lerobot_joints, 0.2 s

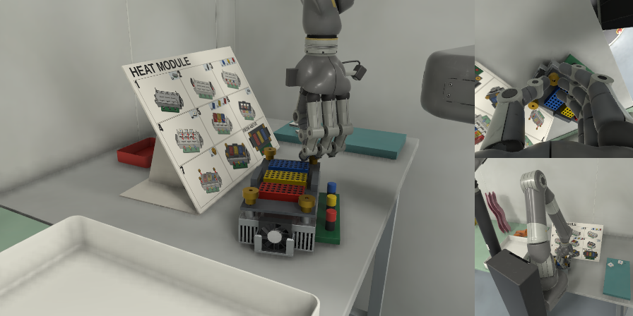R joints -46 27 -33 142 39 24 169, 377 83 107, 0 0 -100, -92 40 0, 14, tips 0 -19 176, 30 17 178, 0 17 177, -30 17 178. Torso joints 847. Base. Camera -67 699 361, 69 -64 -35, -68 -73 0
{"j1.pos": -46.0, "j2.pos": 27.0, "j3.pos": -33.1, "j4.pos": 142.0, "j5.pos": 39.5, "j6.pos": 23.9, "j7.pos": 169.4, "grip.pos": 9, "thumb_x.pos": 0.0, "thumb_y.pos": -19.4, "thumb_z.pos": 175.5, "index_x.pos": 30.3, "index_y.pos": 17.2, "index_z.pos": 178.0, "middle_x.pos": 0.0, "middle_y.pos": 17.5, "middle_z.pos": 177.1, "ring_x.pos": -30.3, "ring_y.pos": 17.1, "ring_z.pos": 178.0, "t1.pos": 846.7, "forward.pos": 0.0, "left.pos": 0.0, "turn_left.pos": 0.0}

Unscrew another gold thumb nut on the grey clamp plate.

{"j1.pos": -45.3, "j2.pos": 27.4, "j3.pos": -32.3, "j4.pos": 141.9, "j5.pos": 40.1, "j6.pos": 23.4, "j7.pos": 168.5, "grip.pos": 9, "thumb_x.pos": 0.0, "thumb_y.pos": -19.0, "thumb_z.pos": 175.5, "index_x.pos": 30.3, "index_y.pos": 17.4, "index_z.pos": 178.1, "middle_x.pos": 0.0, "middle_y.pos": 17.5, "middle_z.pos": 177.8, "ring_x.pos": -30.3, "ring_y.pos": 17.4, "ring_z.pos": 178.1, "t1.pos": 846.3, "forward.pos": 0.0, "left.pos": 0.0, "turn_left.pos": 0.0}
